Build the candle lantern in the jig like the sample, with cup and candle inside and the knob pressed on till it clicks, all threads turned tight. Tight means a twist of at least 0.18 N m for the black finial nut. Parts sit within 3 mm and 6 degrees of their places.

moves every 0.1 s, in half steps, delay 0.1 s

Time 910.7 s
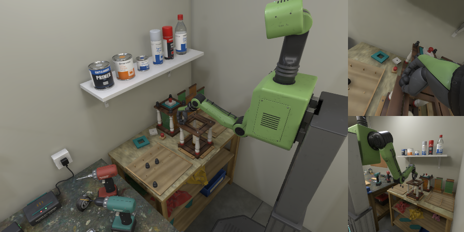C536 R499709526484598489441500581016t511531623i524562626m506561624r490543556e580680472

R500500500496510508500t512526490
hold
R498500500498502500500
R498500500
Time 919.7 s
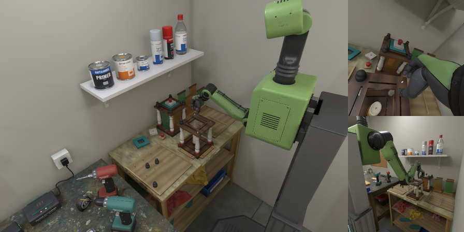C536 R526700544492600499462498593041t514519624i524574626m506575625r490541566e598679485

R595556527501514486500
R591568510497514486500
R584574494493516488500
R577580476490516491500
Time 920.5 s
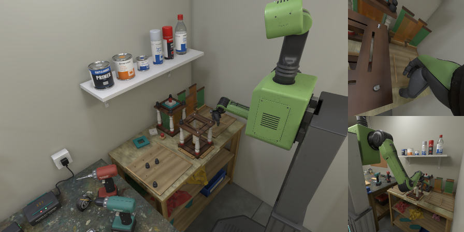C536 R561729543509599491484510598041t514519624i524574626m506575625r490541566e623679481

R557576433486516497500
R557572429484516497500
R556568427486516497500
R558564425486516497500
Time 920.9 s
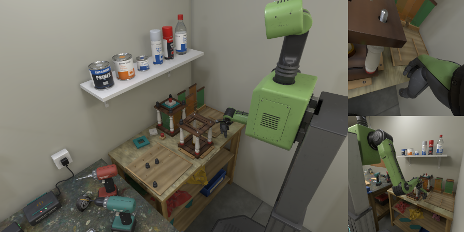C536 R573745529509598480496521598041t514519624i524574626m506575625r490541566e631680472

R558562421486518497500
R560556419486518497500
R560552417486518497500
R562548417486518495500
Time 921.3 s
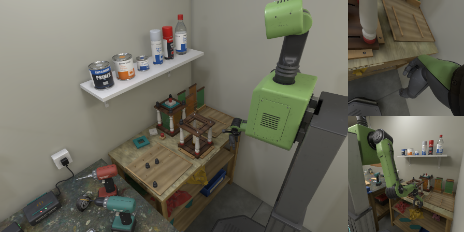C536 R586758512508595469508531595041t514519624i524574626m506575625r490541566e638680462

R562546415486518495500
R562542415488518495500
R560536419488518495500
R549526433492516494500
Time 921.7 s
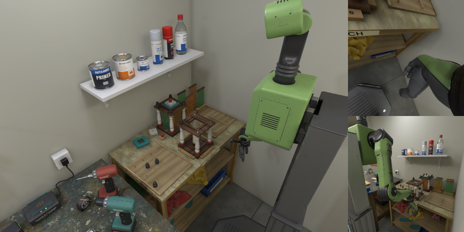C536 R599768494506591459522539589041t514519624i524574626m506575625r490541566e644678452

R534516454494510496500
R517508475
hold
R498500500500500500500
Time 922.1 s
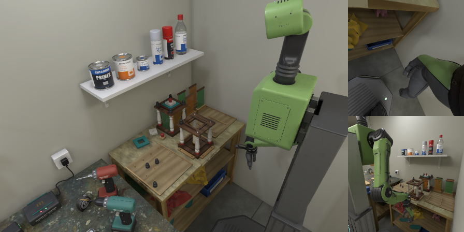C536 R607772483505589454530543585041t514519624i524574626m506575625r490541566e647677447

hold
hold
hold
B500500501
B500500506
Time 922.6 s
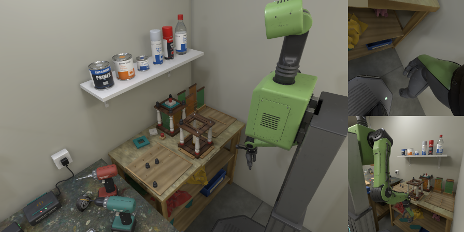C536 R607772483505588454530543585041t514519624i524574626m506575625r490541566e647677447

B500500513
B500500520
B500500527
B500500534
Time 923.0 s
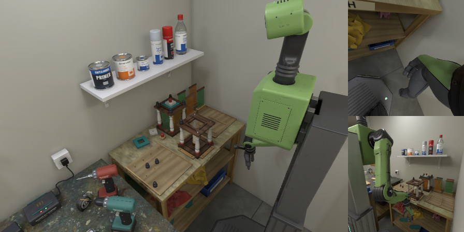C536 R603772483507589454526543586041t514519624i524574626m506575625r490541566e646677448

B500500540
B500500546
B500500551
B500500557
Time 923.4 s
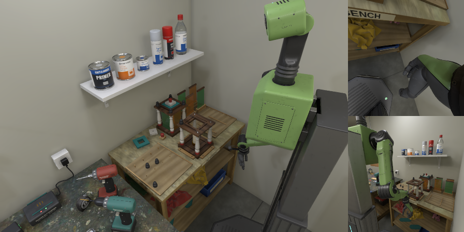C536 R593772484512589455516543589041t514519624i524574626m506575625r490541566e640677454

B500500562
B500500567
B500500571
B500500575
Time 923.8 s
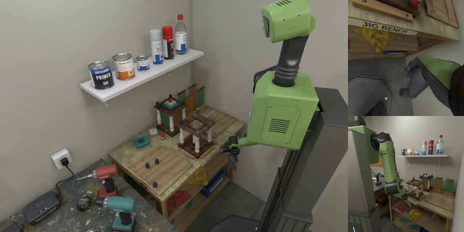C536 R577772482522588459496543590041t514519624i524574626m506575625r490541566e628677463

B500500578
B500500581
R498500498 B500500583
B500500585
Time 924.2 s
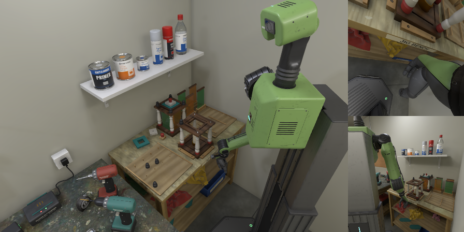C536 R561772476530588464478543588041t514519624i524574626m506575625r490541566e617677468

B500500587
B500500588
B500500588
B500500587
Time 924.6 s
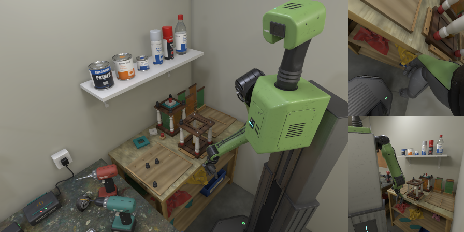C536 R544772465538588473457543579041t514519624i524574626m506575625r490541566e600677471

B500500586
B500500585
B500500583
B500500581
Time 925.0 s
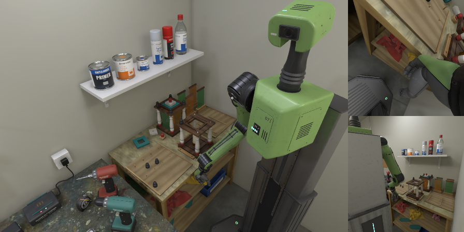C536 R529772448544588484436543564041t514519624i524574626m506575625r490541566e579677469

B500500578
B500500574
B500500569
B500500565
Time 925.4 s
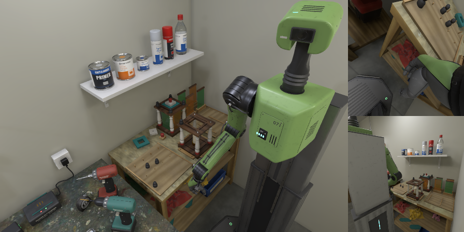C536 R521772434546588493425543550041t514519624i524574626m506575625r490541566e568677465

B500500560
R500498502 B500500555
B500500549
B500500543
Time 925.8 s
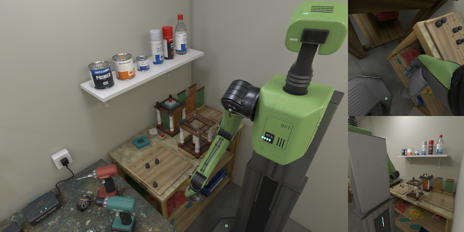C536 R517772422547589501417543537041t514519624i524574626m506575625r490541566e558677460

B500500537
B500500531
B500500525
B500500517
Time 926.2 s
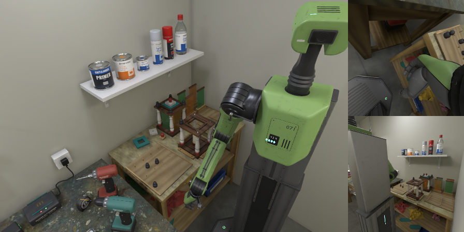C536 R516771413546589506414543527041t514519624i524574626m506575625r490541566e551677454

R502500502 B500500510
hold
hold
R498500500
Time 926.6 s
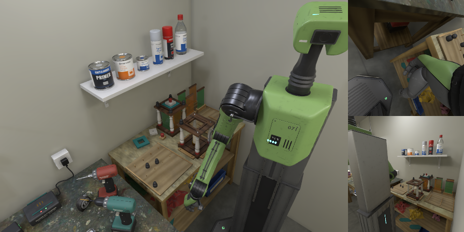C536 R516772411546589507413543526041t514519624i524574626m506575625r490541566e550677454

R484496505500502504500
R469488512500502508500
R445478519499504514500
R425470524497504520500
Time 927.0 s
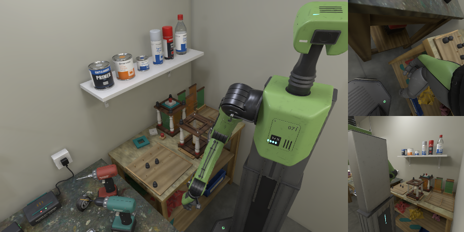C536 R511770413543590507412539527041t514519624i524574626m506575625r490541566e548676455

R413460526495504522500
R411454526495504524500
R409452527497504524500
R409450527495502522500
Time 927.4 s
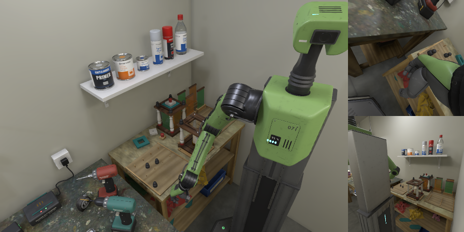C536 R493762419527596503408525529041t514519624i524574626m506575625r490541566e538670463

R412450532497502522500
R414450538497502522500
R414454544499504520500
R416458548499504520500
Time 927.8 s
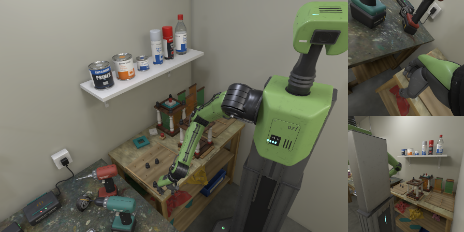C536 R474752426511599500405511530041t514519624i524574626m506575625r490541566e525660470

R425468558499506516500
R439480565499506512500
R459490560500506508500
R478496547502506504500
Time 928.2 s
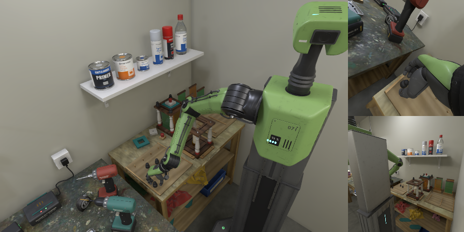C536 R459746438501600499406501533041t514519624i524574626m506575625r490541566e514648474

R491500524
R496500508
hold
hold
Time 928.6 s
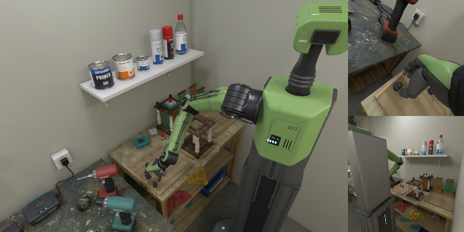C536 R457746443500600500406500535041t514519624i524574626m506575625r490541566e512645475

hold
R502512500500508500500
R502528500500514500500
R502538500500522500500
R500540500500526500500
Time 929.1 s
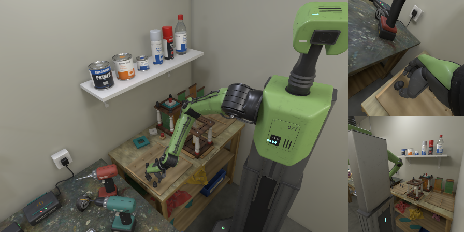C536 R457750443500600500409500542041t514519624i524574626m506575625r490541566e514649474

R500536500500526500500
R500528500500520500500
R500520500500516500500
R500514500500512500500
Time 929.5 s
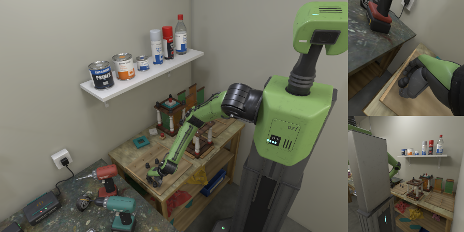C536 R457758443500600500418500558041t514519624i524574626m506575625r490541566e518660467

hold
R500502500
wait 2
Rt501504500i500495500m500496500
Rt501505500i500494500m500495500
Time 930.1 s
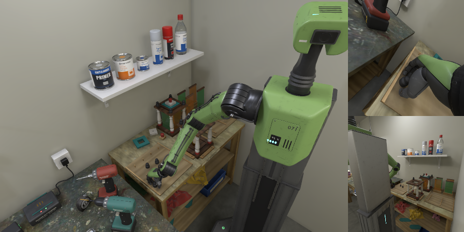C536 R457759443500600500420500560041t514519624i524574626m506575625r490541566e519661465

Ri500494500
Rt500504500i500494500m500495500
Rt500504500i500494500m500495500
Ri500494500m500495500
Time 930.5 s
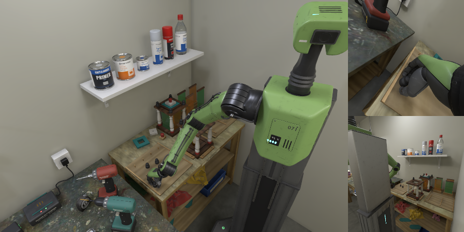C536 R457759443500600500420500560028t515525624i524567626m506569625r490541566e519661465

Rt500504500i500494500m500495500
Rt500504500i500494500m500495500
Rt500499500i500499499m500495500
Ri499500499m500495500
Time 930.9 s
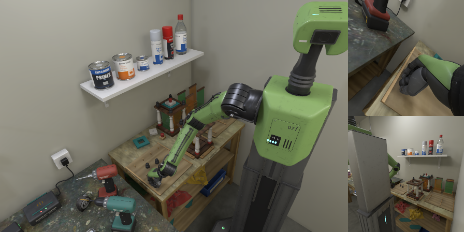C536 R457759443500600500420500560021t515526625i525562626m506563625r490541566e519661465

Rt500505499i499495499m500499500
Rt501512498i499493499m500499499r500500498
Ri499493499r500500497
Rt501512497i499493498m500497498
